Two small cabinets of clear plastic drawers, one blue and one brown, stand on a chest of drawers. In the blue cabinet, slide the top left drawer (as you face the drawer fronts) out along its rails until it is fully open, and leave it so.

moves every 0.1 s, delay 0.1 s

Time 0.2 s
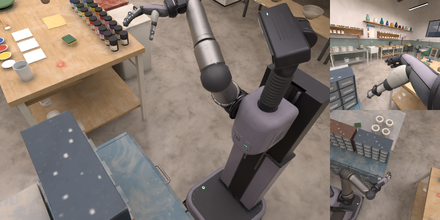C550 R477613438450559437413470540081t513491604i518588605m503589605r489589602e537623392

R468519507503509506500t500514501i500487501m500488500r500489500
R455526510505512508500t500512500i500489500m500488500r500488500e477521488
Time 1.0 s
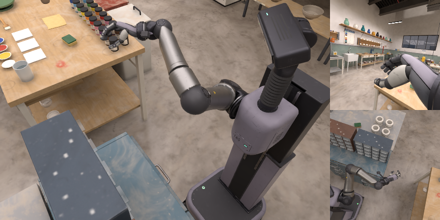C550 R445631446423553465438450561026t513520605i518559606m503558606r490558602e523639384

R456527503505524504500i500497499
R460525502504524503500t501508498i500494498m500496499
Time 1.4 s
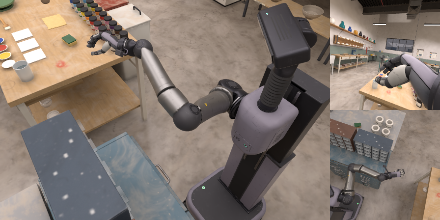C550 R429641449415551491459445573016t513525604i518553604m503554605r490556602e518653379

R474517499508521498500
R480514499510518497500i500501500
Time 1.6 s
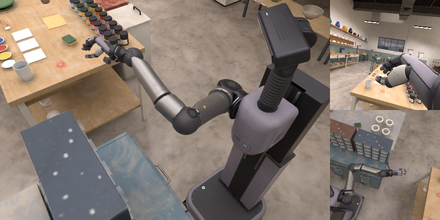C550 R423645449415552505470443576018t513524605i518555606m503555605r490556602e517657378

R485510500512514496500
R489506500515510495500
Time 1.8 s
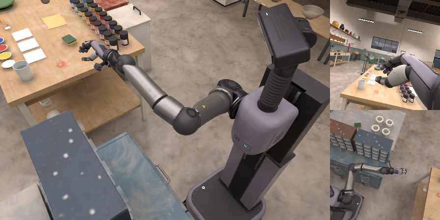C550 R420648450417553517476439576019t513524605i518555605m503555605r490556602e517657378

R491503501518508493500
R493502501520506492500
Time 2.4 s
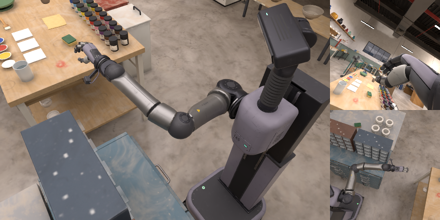C550 R415650452428554545474420554019t513524605i518555605m503555605r490556602e513665379

R494493498520498486500
R493492495518495485500
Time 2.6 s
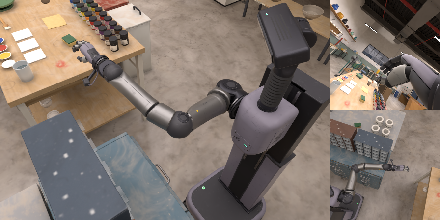C550 R414649452432553551468416544019t513524605i518555605m503555605r490556602e512665380

R492491491514492484500
R491490486511489484500
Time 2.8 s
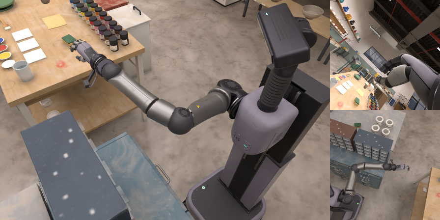C550 R413648452436553555459415533019t513524605i518555605m503555605r490556602e513661381

R492492481508486485500
R492494477506482488500
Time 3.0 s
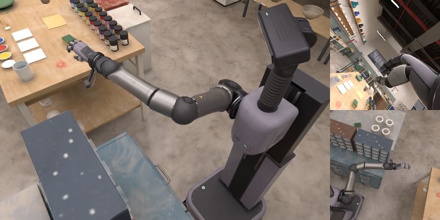C550 R411647449438556555448418525019t513524605i518555605m503555605r490556602e515651383

R494497473505480492500
R496498470504478496500
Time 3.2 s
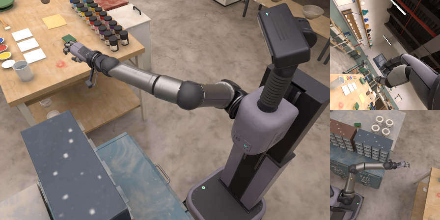C550 R409646446436559550440421516019t513524605i518555605m503555605r490556602e519639389

R500502469503477500500
R503505468502476503500
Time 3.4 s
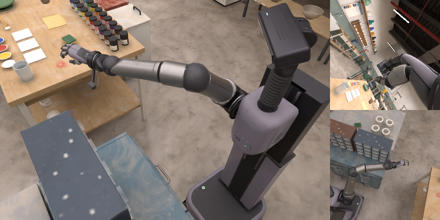C550 R408646440432559544437422506019t513524605i518555605m503555605r490556602e523629397

R506509467502476506500
R509511467502476509500
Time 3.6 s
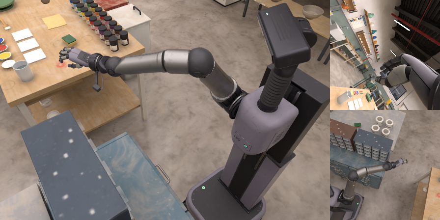C550 R409647435425556535439421496019t513524605i518555605m503555605r490556602e526622407

R513513467502477511500e503490547
R516514468501478513500e500495540
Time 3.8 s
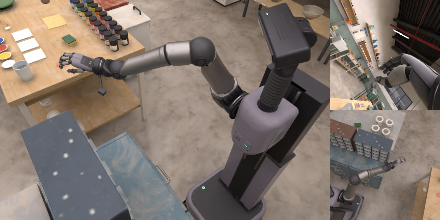C550 R410649429418551525445418487019t513524605i518555605m503555605r490556602e528618415

R520514467500479514500e497499532
R524513467499480514500e496502520
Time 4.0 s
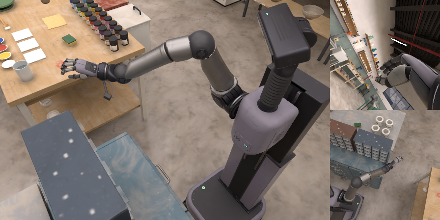C550 R412650423411544515454414479019t513524605i518555605m503555605r490556602e528617423

R529512465498480514500e497502503
R533511463497480514500e496502496
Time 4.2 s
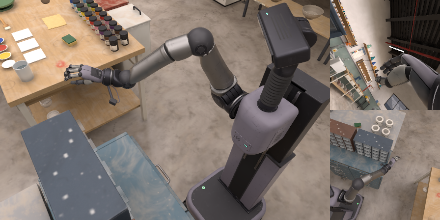C550 R416652417407536504464410475019t513524605i518555605m503555605r490556602e527617427

R537510459496481514500
R541509456494481513500
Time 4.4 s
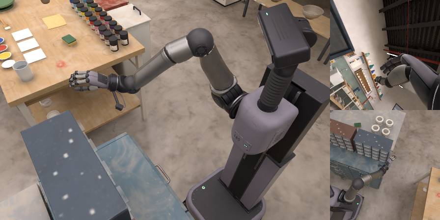C550 R422653410404527492476407473019t513524605i518555605m503555605r490556602e527617426

R544508454494482511500
R545507453493483510500
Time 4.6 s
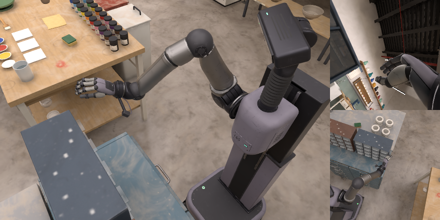C550 R429654401404519480486404474019t513524605i518555605m503555605r490556602e527617425

R546506452493485508500
R545506451493487506500
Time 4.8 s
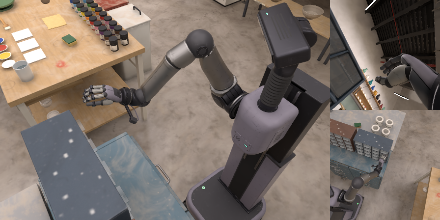C550 R437654393405512470495403477019t513524605i518555605m503555605r490556602e527617424

R545508450494488503500
R544510450495489501500
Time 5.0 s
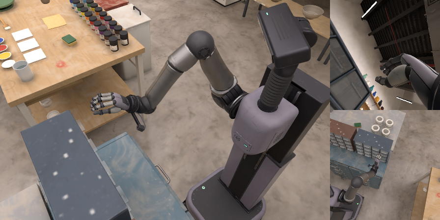C550 R445655384408507463500402481019t513524605i518555605m503555605r490556602e527617422

R542512449496489499500
R541513448497490498500e498504487
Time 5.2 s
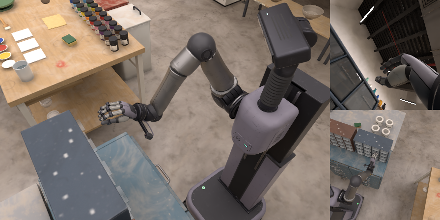C550 R455657373411506455502401484019t513524605i518555605m503555605r490556602e528617418

R539513446498491496500e497505487
R538513445498491495500
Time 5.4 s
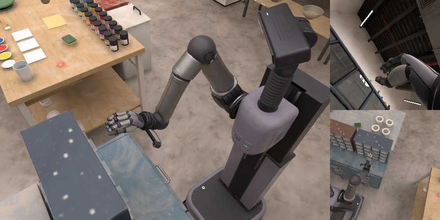C550 R460659366413506451501401486019t513524605i518555605m503555605r490556602e528617417

R537512444499491493500
R536512443500491492500
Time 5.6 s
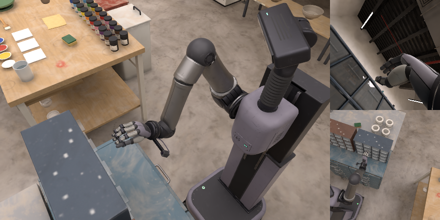C550 R466661356416508447499401487019t513524605i518555605m503555605r490556602e528618414

R534511443501491491500
R531511445501491490500
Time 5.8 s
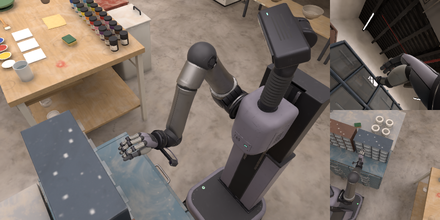C550 R473664346419512443494401487019t513524605i518555605m503555605r490556602e528619411

R526509451501492490500
R521506459501494490500
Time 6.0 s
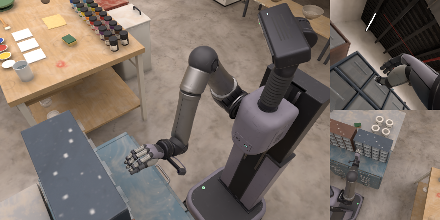C550 R478666337423517439489402486019t513524605i518555605m503555605r490556602e529620407

R515504472501496493500
hold
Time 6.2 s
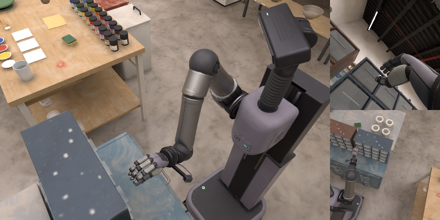C550 R481667330426522436484403485019t513524605i518555605m503555605r490556602e529621404

R504500495
hold
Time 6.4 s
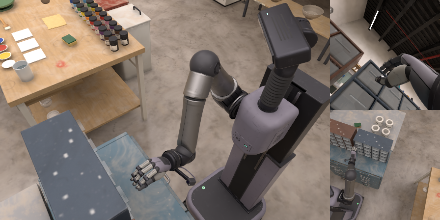C550 R483667327427524436482403484019t513524605i518555605m503555605r490556602e530621403

hold
hold
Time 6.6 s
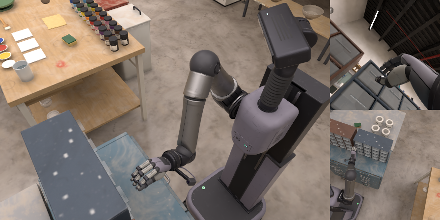C550 R483667327427524435482403484019t513524605i518555605m503555605r490556602e530621403

hold
hold
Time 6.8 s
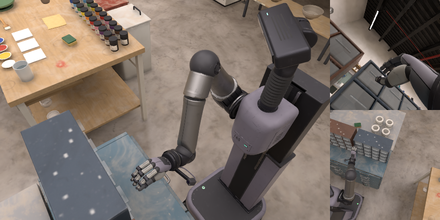C550 R483667327428524435482403484019t513524605i518555605m503555605r490556602e530621403

R501499500
hold
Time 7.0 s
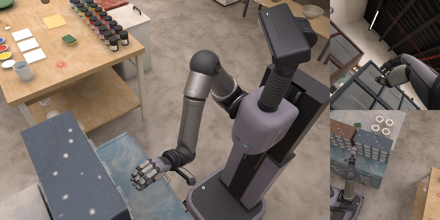C550 R483667327428524435482403484019t513524605i518555605m503555605r490556602e530621403

hold
R500499499
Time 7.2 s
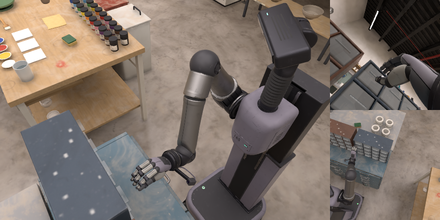C550 R483667327428524435482403484019t513524605i518555605m503555605r490556602e530621403

R495499496
R489500493
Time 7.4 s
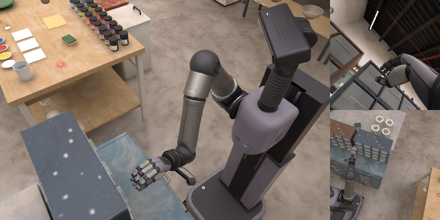C550 R483667327428524435482403484019t513524605i518555605m503555605r490556602e530621403

R484500490
R483501490
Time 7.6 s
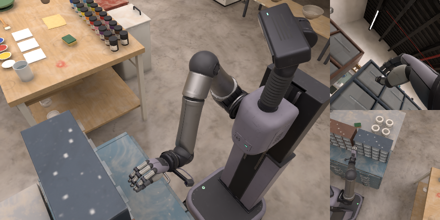C550 R480667326428524435482403484019t513524605i518555605m503555605r490556602e529621403

R485500490
R488500492
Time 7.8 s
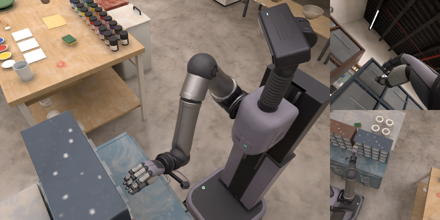C550 R477667324427524435482403484019t513524605i518555605m503555605r490556602e528623402

R491499493
R493499495t500505500i500496500m500495500r500495500
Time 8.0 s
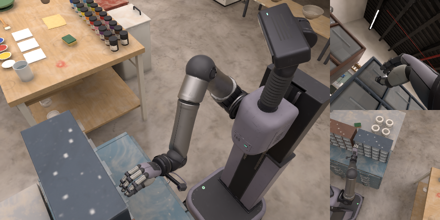C550 R475668323428524435482403484019t513524605i518555605m503555605r490556602e527624401

R496499496t500506500i500495500
R498500498t500506500i500495500m500494500r500494500
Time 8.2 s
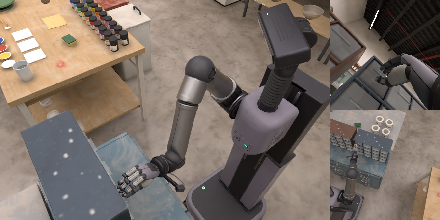C550 R474667322428524435482403484014t513526605i518553605m503553606r489553602e526624400

Rt500505500i500495500m500494500r500494500
Rt500505500i500495500m500494500r500494500
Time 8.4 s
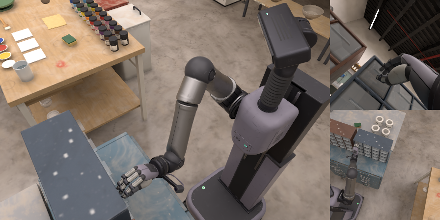C550 R473668322428524435482403484008t513530605i518550605m503549606r489550602e526624400

Rt500506500i500494500m500494500r500494500
Rt500500499i500494500r500495500
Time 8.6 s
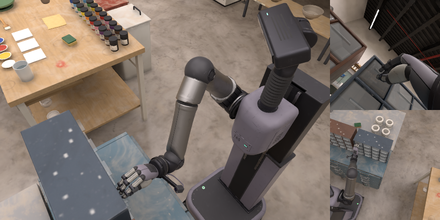C550 R473668322428524435482403484003t513531605i518547606m503545606r489546603e526625400

Rt501510496i500495498m500497498r500495500
Rt503527487i499487493m501493495
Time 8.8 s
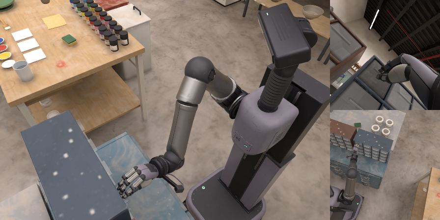C550 R473667322427524435482403484001t513531605i518544606m503544606r489544603e526625400

Rt506540475i498481488m501489493r501493497
Rt507542471i498479487m501488492r502491495
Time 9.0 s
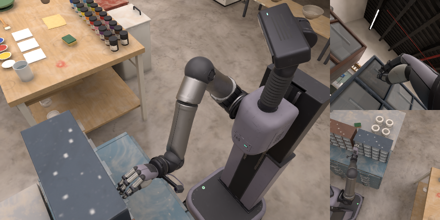C550 R473668322427524435482403484000t513533604i519543605m504544605r489543603e526625400

R505499502m500488493
R509499505i498480488
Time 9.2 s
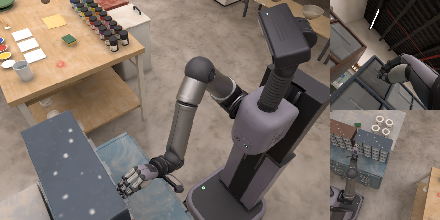C550 R473668321427524435482403484000t513533604i517542604m504543605r489542603e526625400

R516499510
R522499514
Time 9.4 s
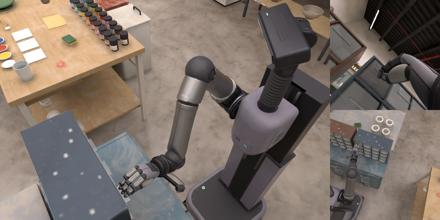C550 R475668323427524435483403484000t513533604i517543604m505543605r489542603e526624400

R528499518
R532499521
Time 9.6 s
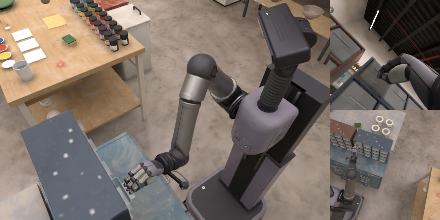C550 R478668325427524436483403484000t513533604i518542604m505543605r489542603e528623401

R535499523
R535499524
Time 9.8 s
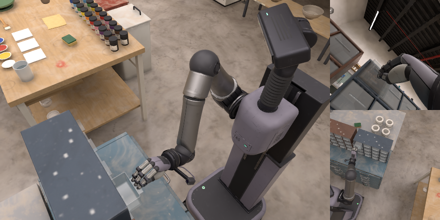C550 R484668329427524435483403484000t513533604i518542604m505543605r489542603e530621403

R533499522
R529499519
